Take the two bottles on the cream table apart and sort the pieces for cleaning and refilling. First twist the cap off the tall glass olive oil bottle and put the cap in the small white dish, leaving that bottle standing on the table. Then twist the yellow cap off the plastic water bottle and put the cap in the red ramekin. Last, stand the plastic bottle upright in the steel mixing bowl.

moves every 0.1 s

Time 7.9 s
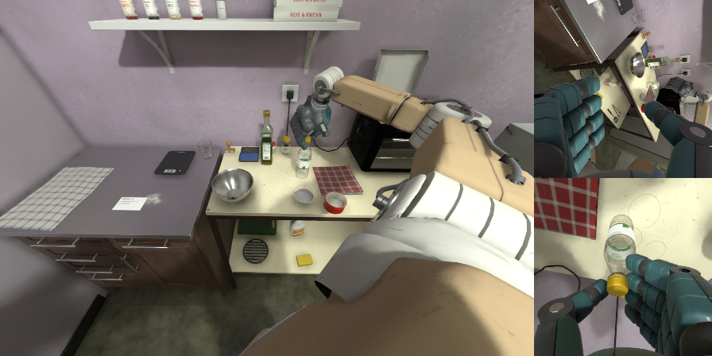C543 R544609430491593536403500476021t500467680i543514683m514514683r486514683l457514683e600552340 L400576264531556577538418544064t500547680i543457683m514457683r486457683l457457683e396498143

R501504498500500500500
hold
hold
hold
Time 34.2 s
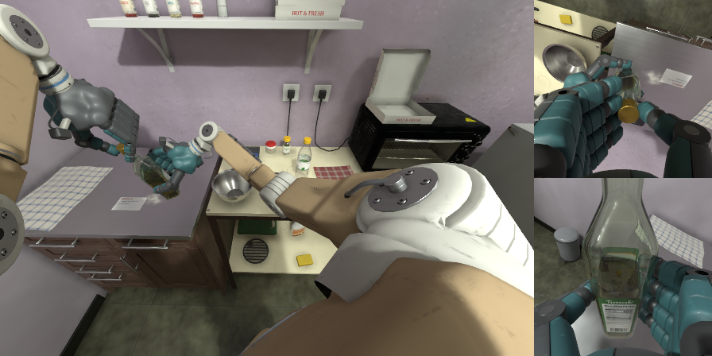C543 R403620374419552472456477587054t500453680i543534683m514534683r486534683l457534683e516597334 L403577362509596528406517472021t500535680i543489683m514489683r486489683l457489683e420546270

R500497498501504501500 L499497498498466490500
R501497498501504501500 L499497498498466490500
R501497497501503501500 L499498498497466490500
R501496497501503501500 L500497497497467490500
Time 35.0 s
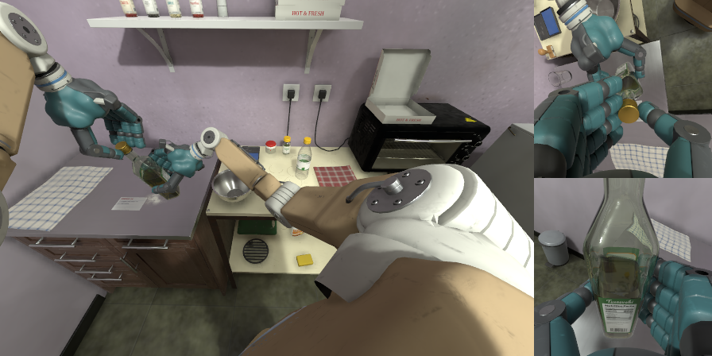C543 R403620375415550482467476591054t500454680i543534683m514534683r486534683l457534683e520603330 L401576364510596527484529406021t500535680i543489683m514489683r486489683l457489683e420540270

R501497497501503501500 L499498494498466490500
R501497498502503501500 L499498494498466490500
R501497498502504502500 L499499493497466490500
R501497497501504502500 L499499493497467490500
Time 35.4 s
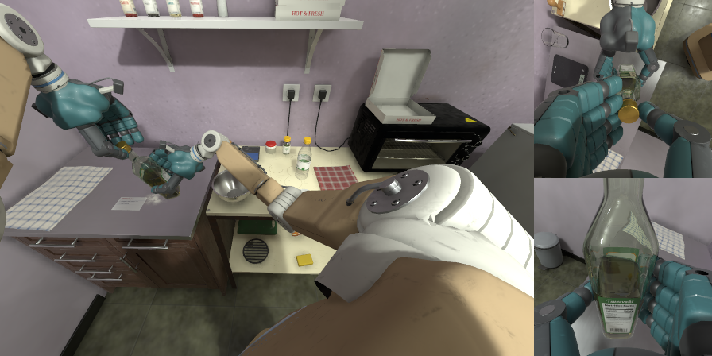C543 R403621375413548487473475593054t500453680i543534683m514534683r486534683l457534683e521606328 L400576364510596528536523410021t500535680i543489683m514489683r486489683l457489683e419540270

R501497497501504501500 L499498492497467490500
R500496498502503501500 L499498492497466490500
R501496498502503501500 L500499492497466490500
R501497498501504502500 L500499491497466490500
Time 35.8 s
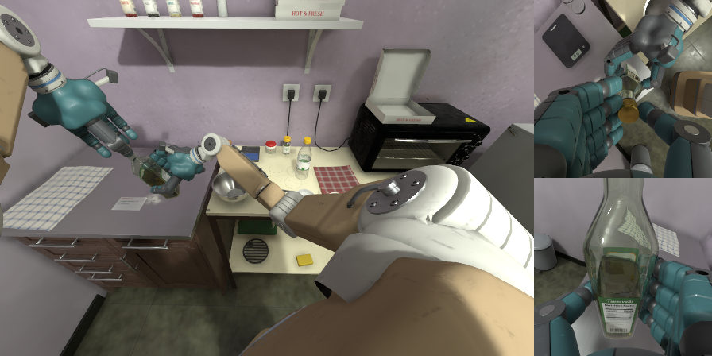C543 R403620375412548492477474594054t500453680i543534683m514534683r486534683l457534683e522608326 L399576364509596528574512434021t500535680i543489683m514489683r486489683l457489683e419540270

R501497497501504502500 L500499491497466490500
R501497497501503501500 L501500491497467490500
R501497498501503501500 L501499491497467489500
R500497498501504502500 L501499492497466489500
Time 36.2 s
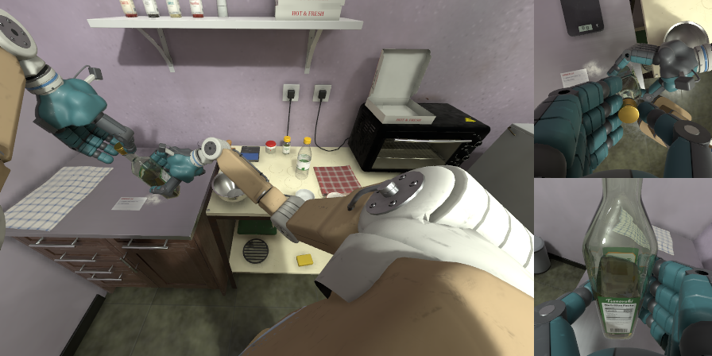C543 R403620375411546498484472595054t500453680i543534683m514534683r486534683l457534683e523610323 L398577362510596528599494486021t500535680i543489683m514489683r486489683l457489683e418542269

R500497498501504502500 L502499492497466490500
R501497498501504501500 L503499491497466490500
R501497498501504501500 L503499492497467490500
R501497498500504501500 L503499492497467489500
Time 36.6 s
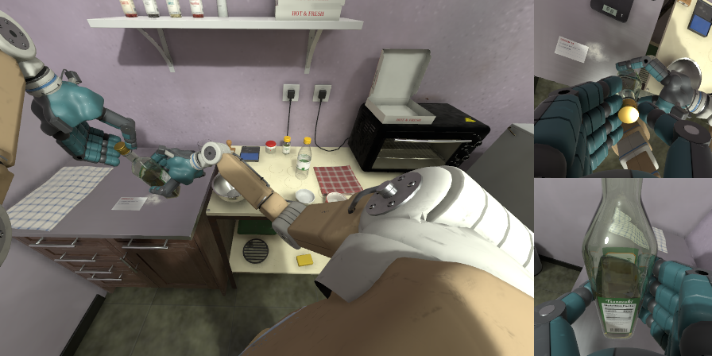C543 R404621375411545503489471595054t500453680i543534683m514534683r486534683l457534683e524613320 L398577361509596528593482531021t500535680i543489683m514489683r486489683l457489683e417546269

R500496497500503502500 L503499492497466489500
R500496497500503502500 L503498493497466490500
R501496498500503501500 L503497493497468490500
R501495498500503501500 L503496494498472491500
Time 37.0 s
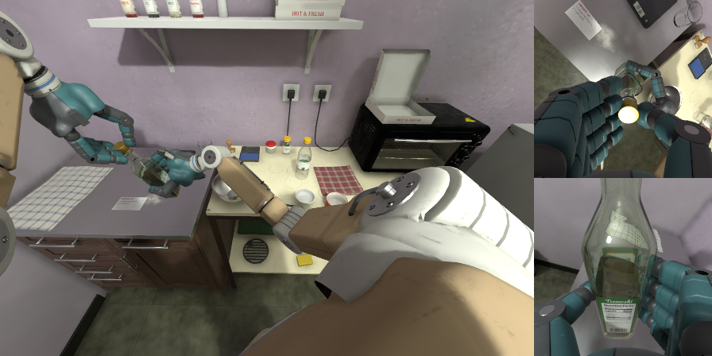C543 R404620375410542508495471595054t500453680i543534683m514534683r486534683l457534683e525615318 L399576359510595528559472576021t500535680i543489683m514489683r486489683l457489683e417548268

R500496498500503501500 L503496494498477493500
R500497498 L502496494498484495500
L502497495499491497500
hold
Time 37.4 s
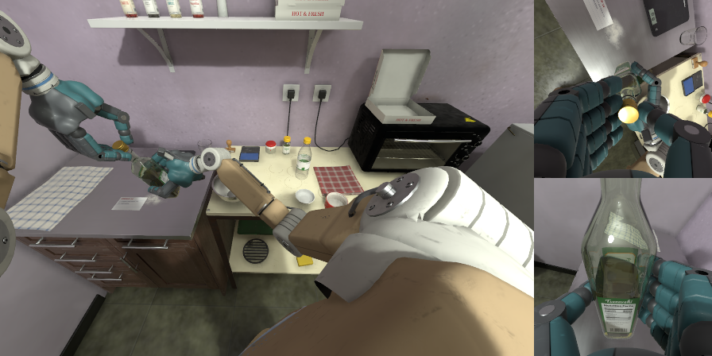C543 R403620375410542511497470595054t500453680i543534683m514534683r486534683l457533683e525615316 L399576359510595528540470587021t500535680i543489683m514489683r486489683l457489683e417548268

Lt500478494i500509496r500510496l500509496
Lt500483496i500507497m500509496r500508497l500507497
hold
hold
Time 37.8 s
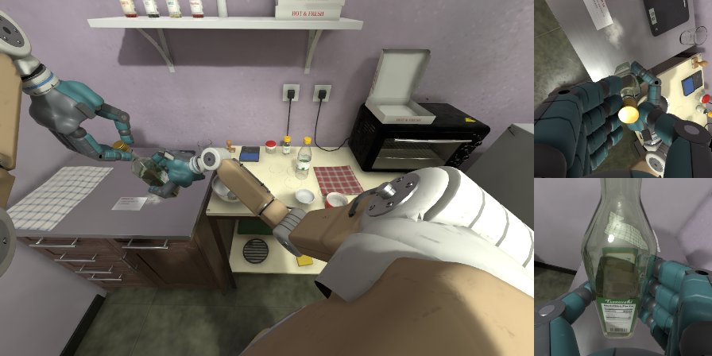C543 R403620375410542510497470595054t500453680i543534683m514534683r486534683l457533683e525615316 L400576359510595528540470587021t500536680i543489683m514489683r486489683l457489683e417548268

hold
L501499495
hold
hold
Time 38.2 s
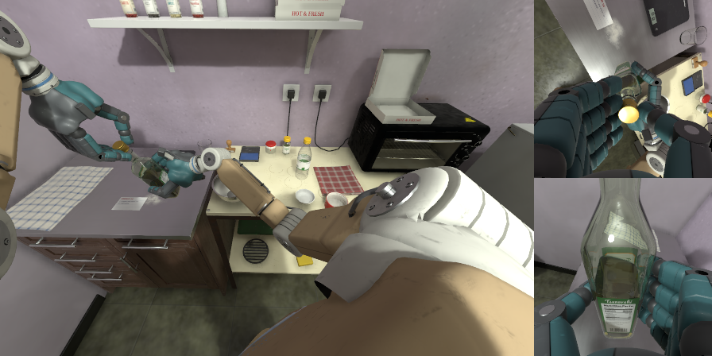C543 R403620375410542510497470595054t500453680i543533683m514533683r486533683l457533683e525615316 L400576359510595528540470587021t500536680i543489683m514489683r486489683l457489683e417549268

hold
L501500497t500491498i500503498m500504498r500504498l500503498
L501502497t500501500i500501500m500501500r500501500l500501500
L502503497i500499500m500499500r500499500l500499500
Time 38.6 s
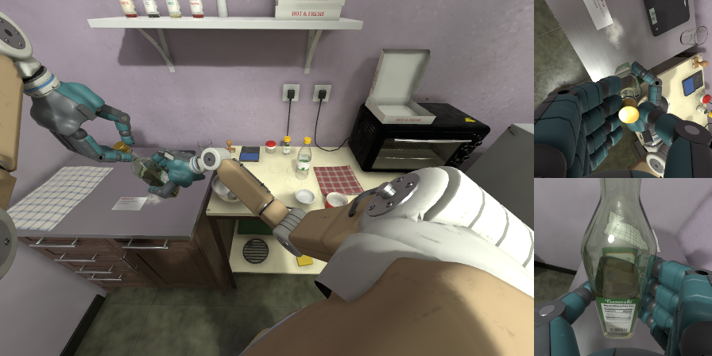C543 R403620375410542511497470595054t500453680i543533683m514533683r486533683l457533683e525615316 L400576359510595528540470587023t500536680i543488683m514488683r486488683l457488683e417549268

L502502497t500501500i500498500m500498500r500498500l500498500
Lt500501500i500497500m500497500r500497500l500498500
L501498496t500502500i500497500m500497500r500497500l500497500
L501492494t500509500i500488500m500487500r500487500l500488500
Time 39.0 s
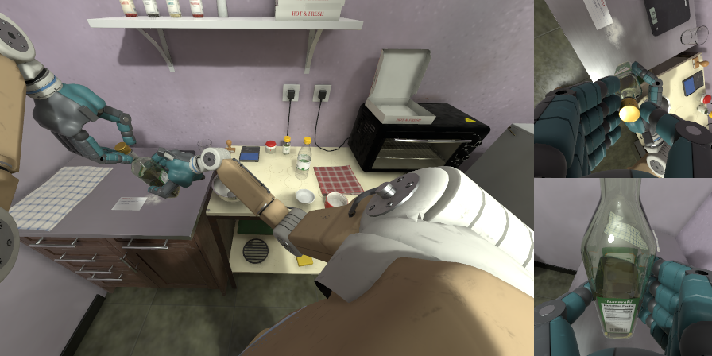C543 R403620375410542511497470595054t500453680i543533683m514533683r486533683l457533683e525615316 L400577359510595528540470587028t500539680i543485684m514485684r486485684l457485684e417549268

L500485492t500516500i500480500m500480500r500480500l500480500
L499478490t500524499i500474500m500474500r500474500l500474500
R501496498500501500500 L498474489t500521500
R505495502499503500500 L499476490t500520500i500478500m500478500r500478500l500478500
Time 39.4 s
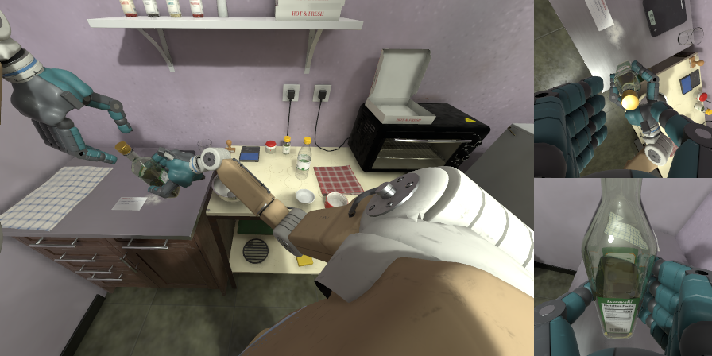C543 R404620376410542511499471596054t500453680i543533683m514533683r486533683l457533683e525616316 L399568356509595528540470587074t500559680i543460684m514460684r486460684l457460684e415546268

R509493507498505500500 L500482492t500516500i500480499m500480499r500480499l500480499
R516491515498509501500 L501490494t500510500
R521488521497513501500 Lt500504500i500491500m500491500r500491500l500491500
R525486525496516501500 Lt500499500i500496500m500496500r500496500l500496500
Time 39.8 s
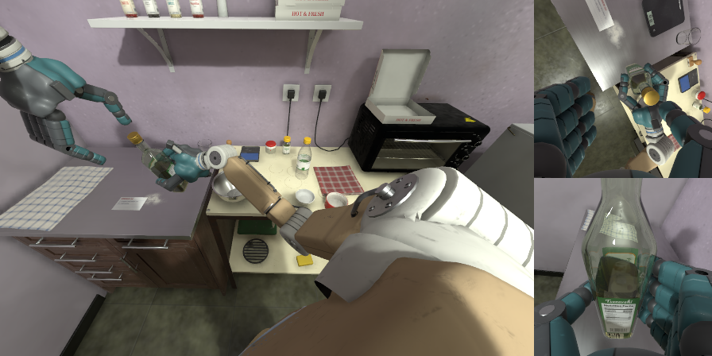C543 R411617384412542523514475596054t500453680i543533683m514534683r486533683l457533683e530616317 L399565356510595528540470587101t500569680i543442683m514442683r486442683l457442683e415543268

R527484527496517502500 Lt500497500
R529485529496517503500 Lt500496500
R529485531497517503500 Lt500495500
R530487532498518503500 Lt500495500
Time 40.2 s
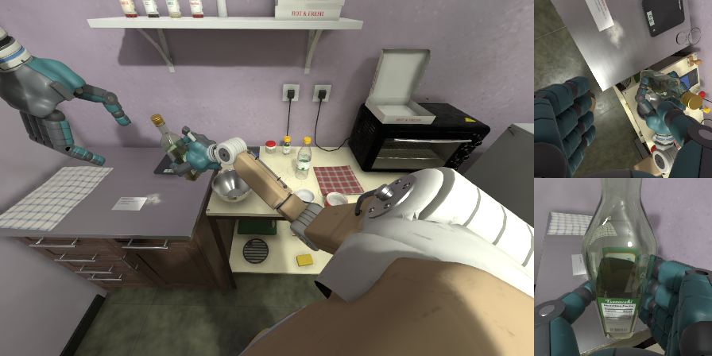C543 R423612398419540543539482590054t500453680i543533683m514534683r486533683l457533683e537615320 L398565355510595528540470587099t500566680i543441683m514441683r486441683l457441683e414543267

R531488531498518503500 Lt500495500
R532489531498518503500
R534489532499518503500
R535492531500517503500
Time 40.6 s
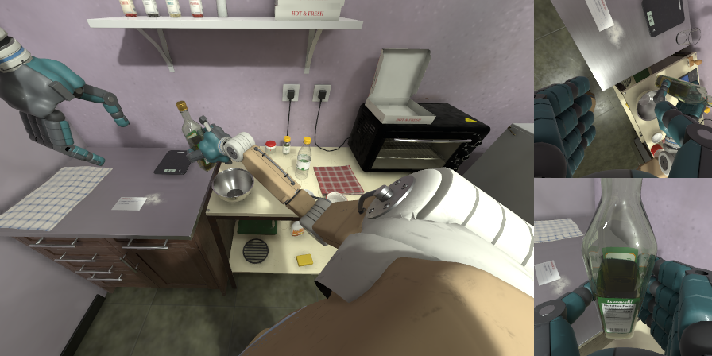C543 R436610411429539559559487579054t500453680i543533683m514534683r486533683l457533683e543614323 L398565355510595528540470587096t500563680i543441683m514441683r486441683l457441683e414543267

R535494529500517503500
R537497527499518502500
R538498525499517502500
R539501524500516502500
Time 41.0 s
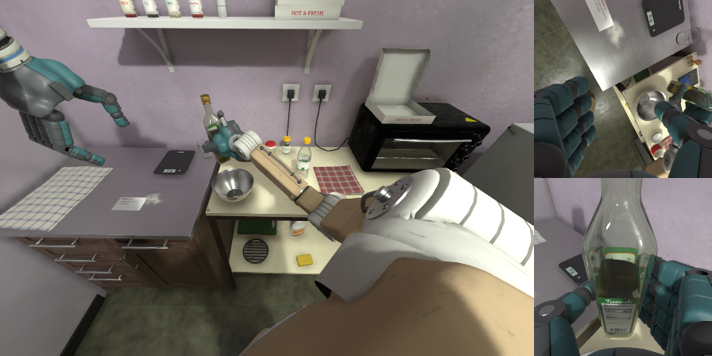C543 R452609424445537574578491562054t500453680i543533683m514534683r486533683l457533683e549612325 L398565355510595528540470587095t500562680i543441683m514441683r486441683l457441683e414543267

R541503524500517502500
R541504523500517502500
R541505522500516502500
R541506521500516501500
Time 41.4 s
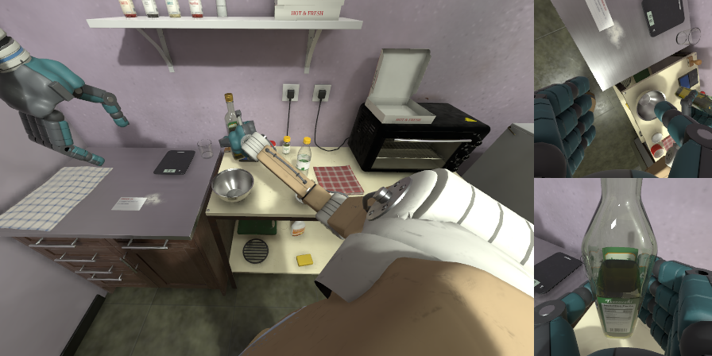C543 R472613437465536586592495540054t500453680i543533683m514534683r486533683l457533683e555611326 L398565355510595528540470587095t500562680i543441683m514441683r486441683l457441683e414543267

R541506520501516501500
R541507520501517501500
R541510520500517501500
R540512520500516501500
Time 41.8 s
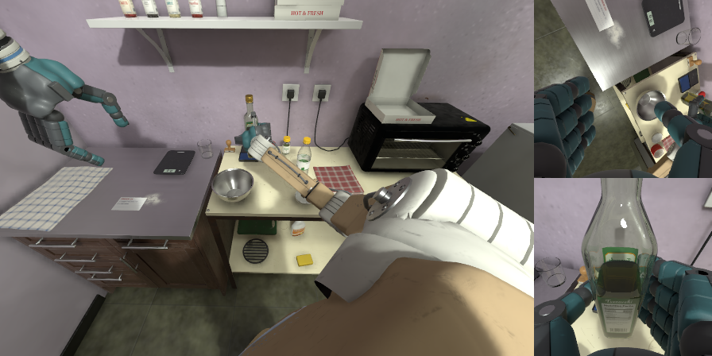C543 R487618445483535592598497519054t500453680i543533683m514534683r486533683l457533683e557609327 L398565355510595528540470587095t500562680i543441683m514441683r486441683l457441683e414543267

R539514519501515501500
R536519516501513501500
R529523512501511501500
R518524506500507500500
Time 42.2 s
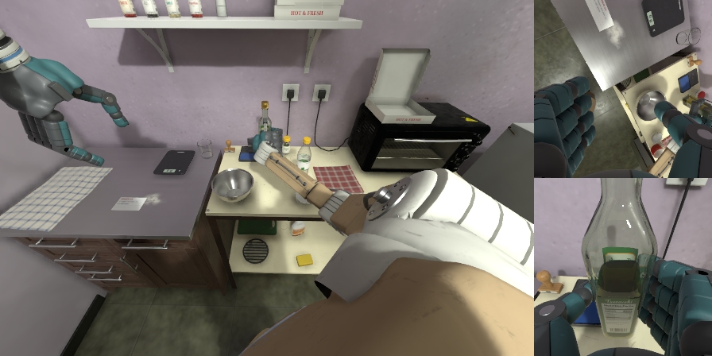C543 R503628454501534594600499499054t500453680i543533683m514534683r486534683l457533683e557609327 L398565355510595528540470587095t500562680i543441683m514441683r486441683l457441683e413543267

R508523501
R502519498
R501515496
R500506497
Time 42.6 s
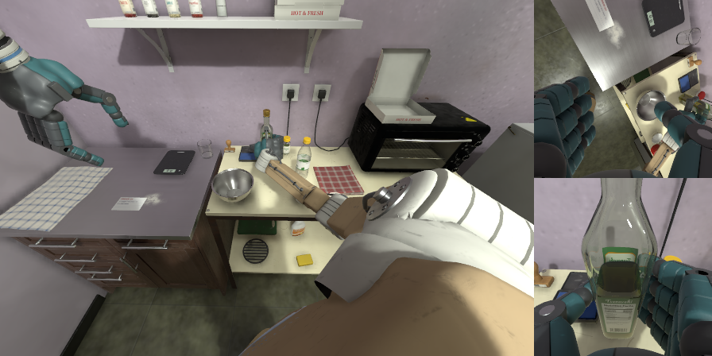C543 R504636454502534594600499498054t500453680i543533683m514534683r486533683l457533683e554611325 L398565355510595528540470587095t500562680i543441683m514441683r486441683l457441683e413543267

hold
hold
hold
hold
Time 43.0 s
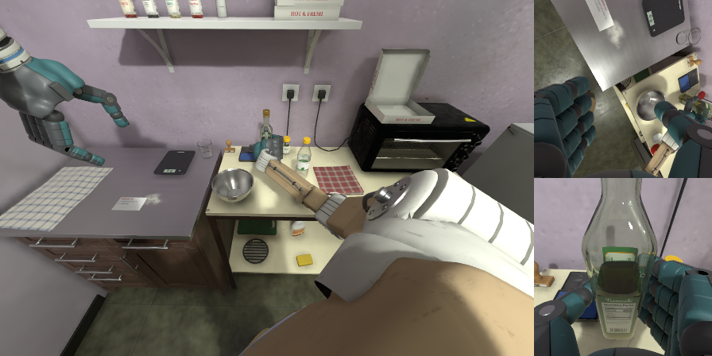C543 R504637455502534594600499498054t500453680i543533683m514534683r486533683l457533683e554611326 L398565355510595528540470587095t500562680i543441683m514441683r486441683l457441683e414543267

hold
hold
L501499497
hold
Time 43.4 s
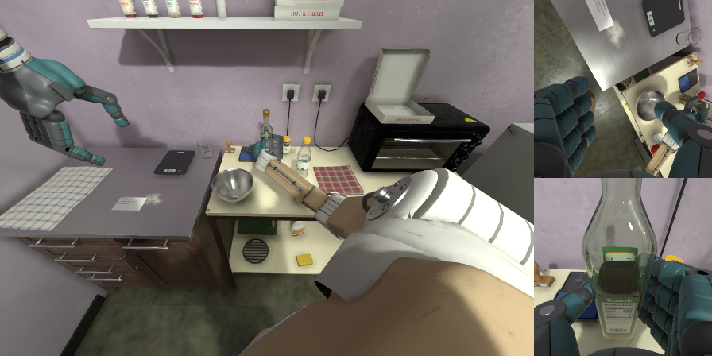C543 R504637455502534594600499498054t500453680i543533683m514534683r486533683l457533683e554611326 L398565356510595528540470587095t500562680i543441683m514441683r486441683l457441683e414543267

hold
hold
R502501496t500513499i500494499m500494499r500494499l500494499 L497501498502502501500
R501500495t500501500i500501500m500501500r500501500l500501500 L493505499504505502500
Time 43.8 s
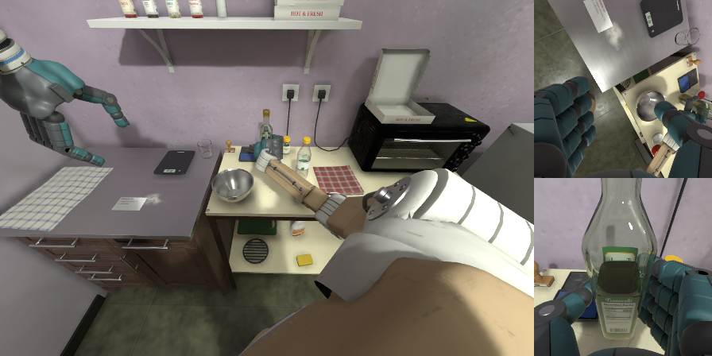C543 R504637455502534594600499498055t500453680i543534683m514534683r486534683l457534683e554611326 L397565356509595529541470586095t500562680i543441683m514441683r486441683l457441683e413543267

R500500495t500499500 L487510500506509503500
R498500495t500499500i500502500m500502500r500502500l500502500 L483512501508512504500
R497500496t500498500i500502500m500502500r500502500l500502500 L480515501510514505500
R497498496t500497500i500502500m500502500r500502500l500502500 L479516500511514505500
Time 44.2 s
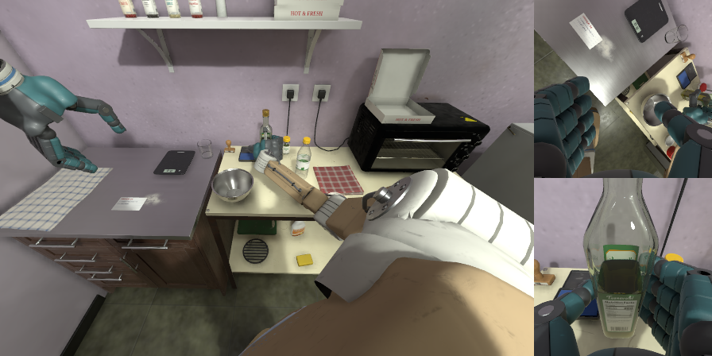C543 R503637454502535594600499498060t500451680i543537683m514537683r486537683l457537683e553611326 L389572358510591540559463572095t500562680i543441683m514441683r486441683l457441683e409551264

R498496492t500492500i500511500m500512500r500512500l500511500 L479518499511514505500
R499494487t500494500i500511500m500515500r500515500l500511500 L480518499511514506500
R501493484501501500500t500497500m500515499 L482517498511514507500
R501491483t500501500m500506500r500505500 L483517497511514507500
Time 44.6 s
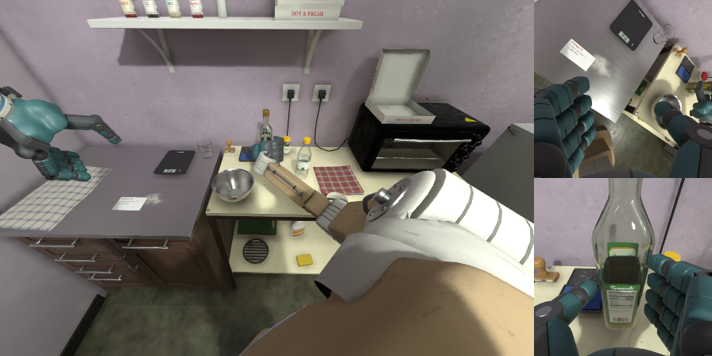C543 R503635449503534594600499497077t500446680i543549683m514549683r486549683l457549683e555613323 L381580359512585551576459550095t500562680i543441683m514441683r486441683l457441683e405561258

R500487478t500503500m500501500r500501500 L483519496512513507500
R499481473 L483519495512512507500
R500471471498501500500m500499500r500499500 L485519494512512507500
R501461473495504501500 L486518493512512507500
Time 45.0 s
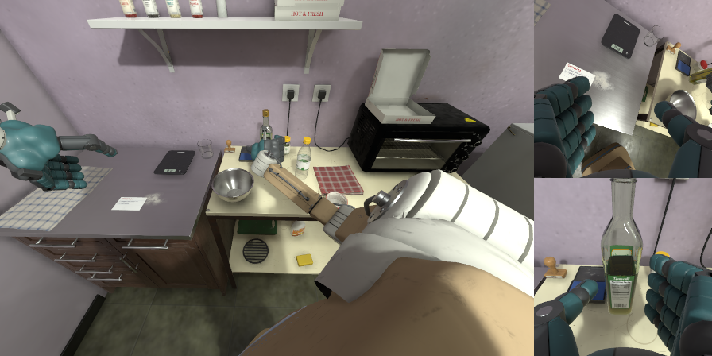C543 R503626438504536593600499496074t500448680i543549683m514549683r486549683l457549683e560615319 L374589358515576563588461527095t500562680i543441683m514441683r486441683l457441683e401572251

R500452484491507501500 L488519492512512508500
R499447496487508501500 L488520492513512508500
R497448505484508501500 L489520491513511508500
R497450509483508501500 L491520489513510509500
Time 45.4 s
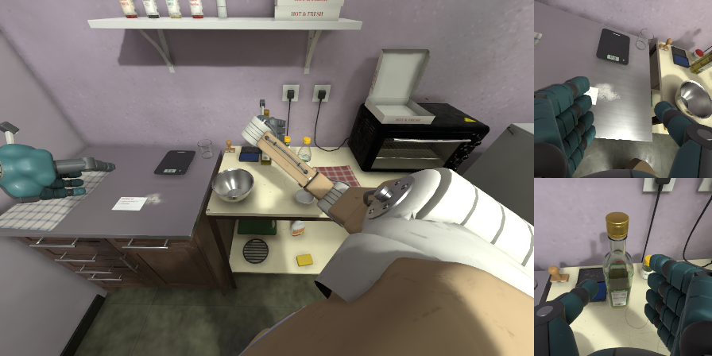C543 R502609436512551585599499487074t500448680i543548683m514548683r486548683l457548683e556605333 L369597356518566573595468506095t500562680i543441683m514441683r486441683l457441683e399583242

R497449510483507502500 L492519488513509509500
R498450510483506503500 L494519487514509509500
R499451509483505503500 L496519486514508510500
R500455509483504504500 L497519485514507510500
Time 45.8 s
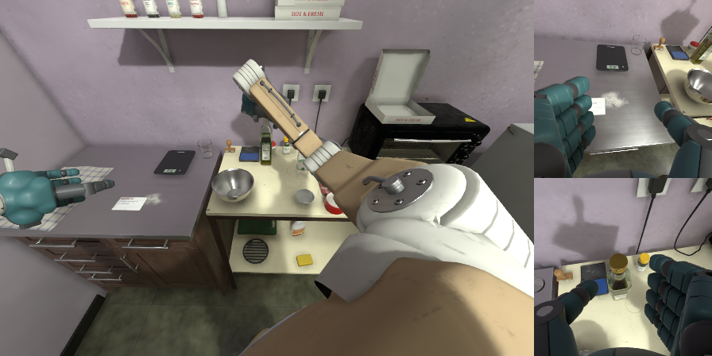C543 R501587441516574566598498478074t500448680i543548683m514548683r486548683l457548683e546583350 L366607351520552583598485486095t500562680i543441683m514441683r486441683l457441683e400594232

R502465510485503505500 L498518486513506510500
R505476511488503505500 L499517487512505509500
R505494510493502503500 L501512490509503507500
R504506508 L501507492506502505500
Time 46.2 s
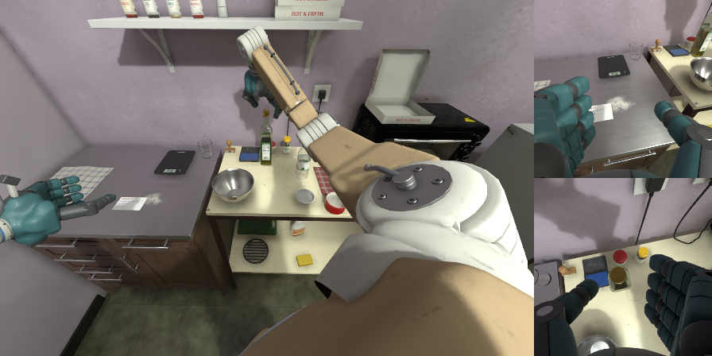C543 R502581447514584552597500475074t500448680i543548683m514548683r486548683l457548683e540566357 L366614347519540590598501479095t500562680i543441683m514441683r486441683l457441683e403603223

R502507504 L502502495
L501500497501500500500
hold
L500499498500500500500
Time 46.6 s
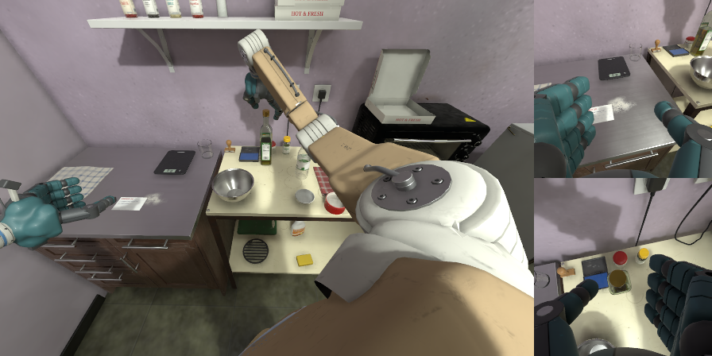C543 R503582448514584553597500475074t500448680i543548683m514548683r486548683l457548683e540567356 L366614346519539590598502478095t500562680i543441683m514441683r486441683l457441683e404604222

hold
hold
hold
R501499497
L502497499
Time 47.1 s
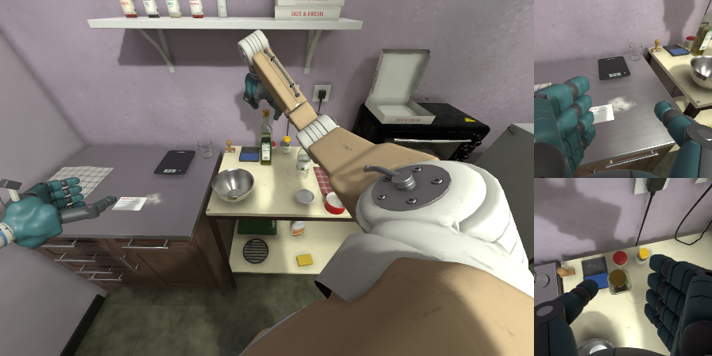C543 R503582448514584553597500475074t500448680i543548683m514548683r486548683l457548683e540567356 L366614346519539590598502478095t500562680i543441683m514441683r486441683l457441683e404604222

hold
R500498498
hold
hold
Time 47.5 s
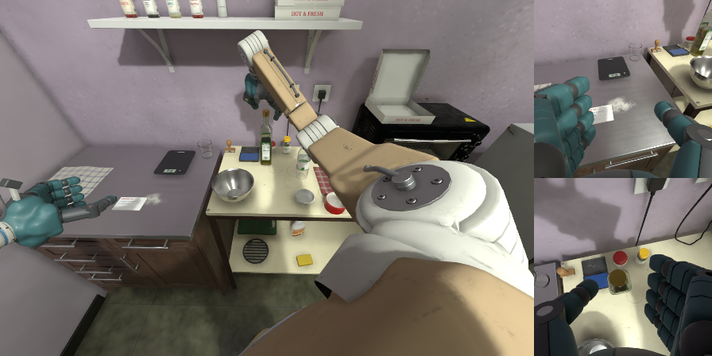C543 R502583448514584553597500475074t500448680i543548683m514548683r486548683l457548683e540568356 L366614346519539590598502478095t500562680i543441683m514441683r486441683l457441683e404604222

R499501500t500505500i500495500m500495500r500495500l500495500
R497506502
R498511505t500505500i500495500m500495500r500495500l500495500
R500512507t500505500i500495500m500495500r500495500l500495500
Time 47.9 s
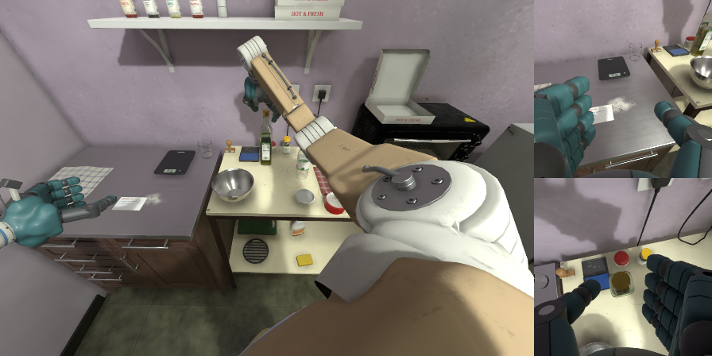C543 R502587450514584553597500475066t500452680i543544684m514544684r486544684l457544684e538568356 L366614346519539590598502478095t500562680i543441683m514441683r486441683l457441683e404604222

R502511506t500505500i500495500m500495500r500495500l500495500
R503508503t500505500i500495500m500495500r500495500l500495500
R503503500t500505500i500495500m500495500r500495500l500495500
Rt500505500i500495500m500495500r500495500l500495500
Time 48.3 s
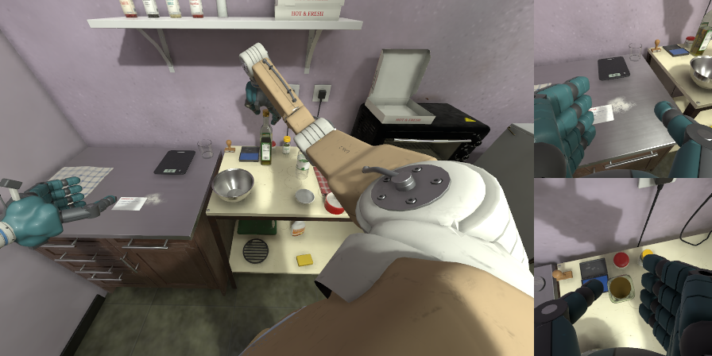C543 R502590452514584553597500475056t500457680i543538684m514538684r486538684l457538684e538569356 L366614346519539590598502478095t500562680i543441683m514441683r486441683l457441683e404604222

R502497497t500505500i500495500m500495500r500495500l500495500
R502498497t500505500i500495500m500495500r500495500l500495500
Rt500505500i500495500m500495500r500495500l500495500
Rt500505500i500495500m500495500r500495500l500495500 L500498498
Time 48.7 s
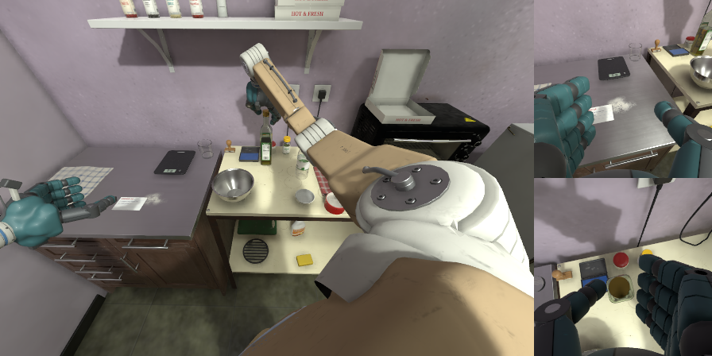C543 R503590452514584553597500475045t500461680i543532684m514532684r486532684l457532684e539569356 L366614346519539590598502478095t500562680i543441683m514441683r486441683l457441683e404604222

Rt500505500i500495500m500495500r500495500l500495500
Rt500505500i500495500m500495500r500495500l500495500
R501497497t500505500i500495500m500495500r500495500l500495500
Rt500505500i500495500m500495500r500495500l500495500
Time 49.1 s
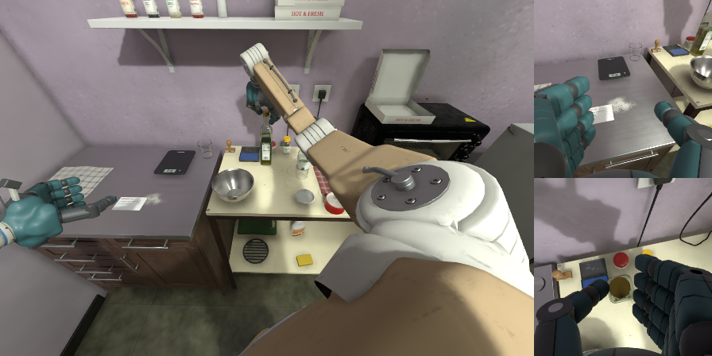C543 R503590452514584553597500475035t500466680i543527683m514527683r486527683l457527683e539569356 L366614346519539590598502478095t500562680i543441683m514441683r486441683l457441683e404604222

Rt500499500i500495500m500495500r500495500l500495500
Ri500495500m500495500r500495500l500495500
Ri500495500m500495500r500495500l500495500
Ri500495500m500495500r500495500l500495500
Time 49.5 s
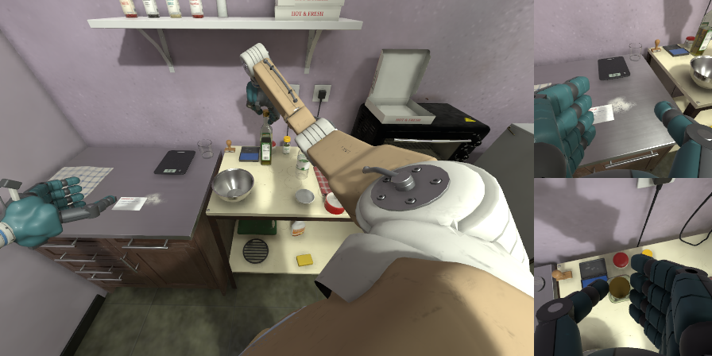C543 R503590452514584553597500475030t500465680i543521683m514521683r486521683l457521683e539569356 L366614346519539590598502478095t500562680i543441683m514441683r486441683l457441683e404604222

Ri500495500m500495500r500495500l500495500
Ri500495500m500495500r500495500l500495500
Ri500495500m500495500r500495500l500495500
Ri500495500m500501500r500495500l500495500
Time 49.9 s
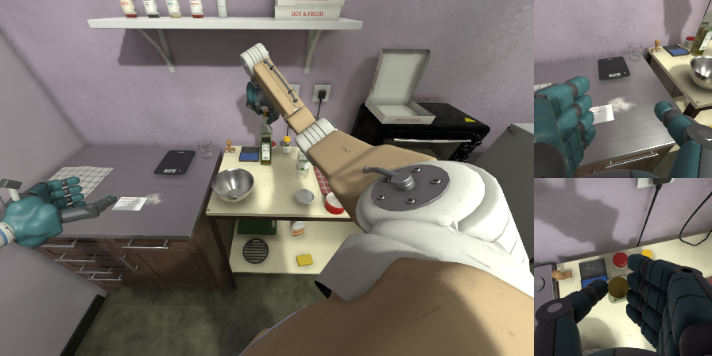C543 R503590452514584553597500475027t500464680i543516684m514516684r486516684l457516684e539569356 L366614346519539590598502478095t500562680i543441683m514441683r486441683l457441683e404604222

Ri500495500m500501500r500501500l500495500
Ri500494500r500501500l500494500
hold
hold
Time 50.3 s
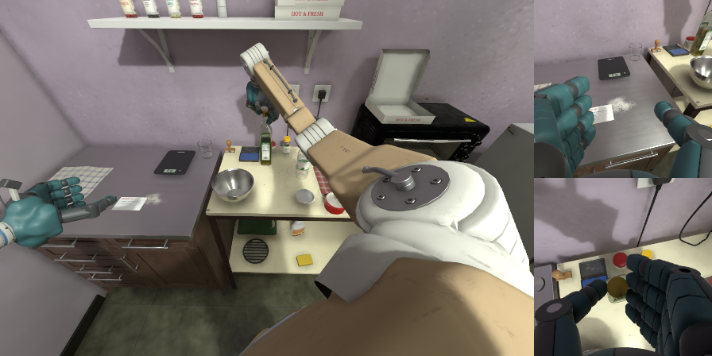C543 R503590452514584553597500475026t500463681i543515684m514515684r486515684l457515684e539569356 L366614346519539590598502478095t500562680i543441683m514441683r486441683l457441683e404604222

Rt500501500i500494500l500494500
R500498498
Ri500493499l500493499
hold
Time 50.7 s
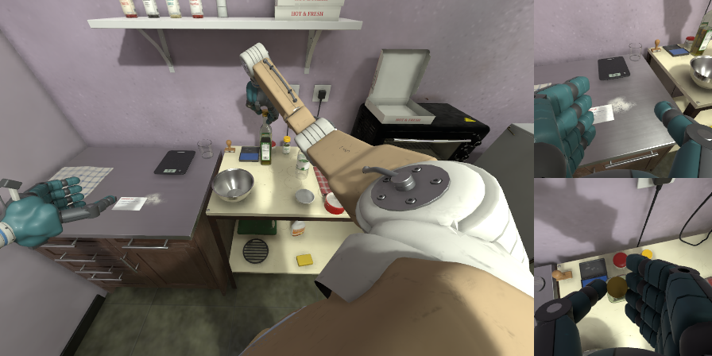C543 R503590452514584553597500475026t500462681i543515684m514515684r486515684l457515684e539569356 L366614346519539590598502478095t500562680i543441683m514441683r486441683l457441683e404604222

R500498497
hold
hold
hold
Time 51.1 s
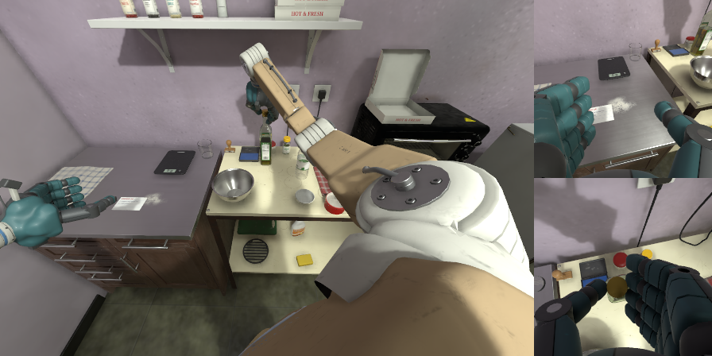C543 R503590452514584553597500475026t500462681i543515684m514515684r486515684l457515684e539569356 L366614346519539590598502478095t500562680i543441683m514441683r486441683l457441683e404604222

Rl500497499
Rt500504499i500497499m500497499r500497499
Rt500509498i500495498m500495498r500495498l500495498
Rt500512497i500494498m500494498r500494498l500494498
Rt500512497
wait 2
